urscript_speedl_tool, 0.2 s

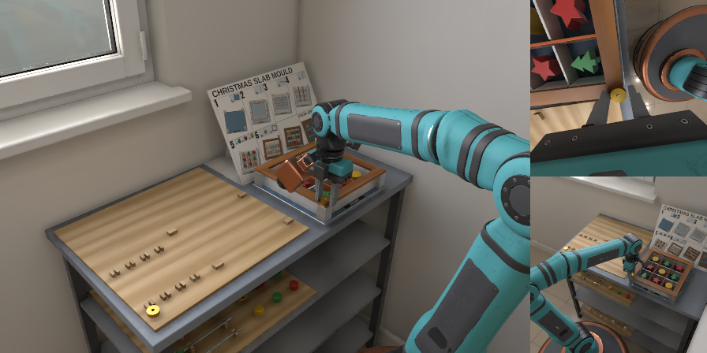R 162 670 1025, 0 100 0, 76 0 -65, 34. Camera 753, 0 51 86, 100 -1 0

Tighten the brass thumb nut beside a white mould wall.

speedl(in_tool([-0.001, 0.000, 0.000, 0.00, 0.01, 1.37]), a=5)
rq_move(213)
